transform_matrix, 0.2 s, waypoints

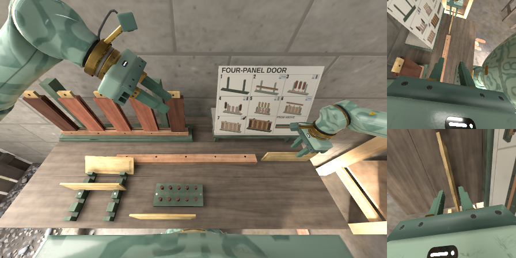R 424 -441 105, 0 0 -100, 100 -1 0, 34. L 397 70 390, 1 -71 -71, -100 0 -1, 35. Base. Head 0 51. Camera 144 0 600, 62 0 -78, 0 -100 0
right matrix: 0.009 1.000 -0.002 0.424 1.000 -0.009 0.000 -0.441 0.000 -0.002 -1.000 0.105; gripper: 0.034
left matrix: -0.008 -1.000 0.007 0.397 -0.707 0.001 -0.708 0.070 0.708 -0.011 -0.707 0.390; gripper: 0.035
base: 0.000 0.000 0.000
head: -0.001 0.898

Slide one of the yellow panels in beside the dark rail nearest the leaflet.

right matrix: 0.009 1.000 -0.003 0.424 1.000 -0.009 0.000 -0.441 0.000 -0.003 -1.000 0.086
left matrix: -0.008 -1.000 0.006 0.397 -0.707 0.001 -0.708 0.070 0.708 -0.010 -0.707 0.390
head: -0.004 0.896
